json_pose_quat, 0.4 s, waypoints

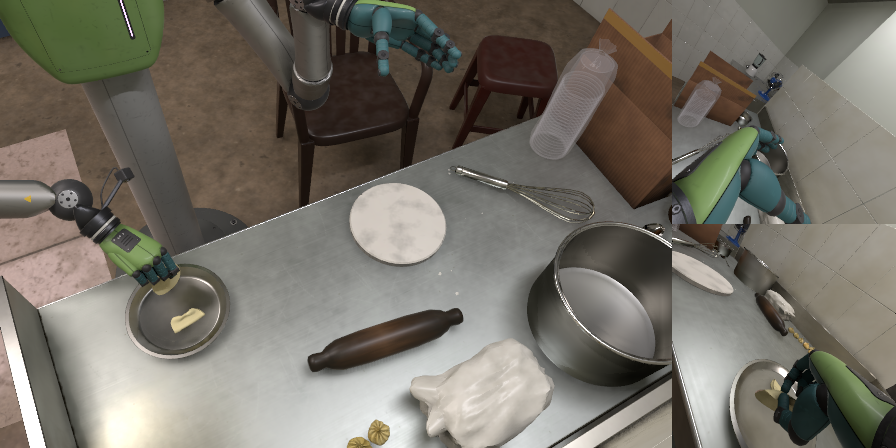R 487 -13 72, 24 18 -95, 75 59 30, 0, tips 18 38 106, 19 52 107, 7 45 62, -10 43 56, -22 42 51. L 513 445 484, 99 -3 -16, -3 -100 3, 96, tips 15 12 123, 21 -106 124, 4 -106 125, -13 -107 122, -28 -104 102. Camera 1025 75 978, -49 25 -83, 38 92 5
{"right": {"position": [0.487, -0.013, 0.072], "rotation": [0.071, 0.432, 0.889, 0.136], "gripper": 0.000, "thumb": [0.018, 0.038, 0.106], "index": [0.019, 0.052, 0.107], "middle": [0.007, 0.045, 0.062], "ring": [-0.010, 0.043, 0.056], "little": [-0.022, 0.042, 0.051]}, "left": {"position": [0.513, 0.445, 0.484], "rotation": [0.021, 0.762, 0.001, 0.647], "gripper": 0.096, "thumb": [0.015, 0.012, 0.123], "index": [0.021, -0.106, 0.124], "middle": [0.004, -0.106, 0.125], "ring": [-0.013, -0.107, 0.122], "little": [-0.028, -0.104, 0.102]}}

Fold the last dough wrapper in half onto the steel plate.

{"right": {"position": [0.497, -0.036, 0.052], "rotation": [0.045, 0.435, 0.895, 0.086], "thumb": [0.019, 0.046, 0.102], "index": [0.020, 0.046, 0.104], "middle": [0.007, 0.045, 0.063], "little": [-0.021, 0.041, 0.051]}, "left": {"rotation": [0.021, 0.762, 0.002, 0.647]}}
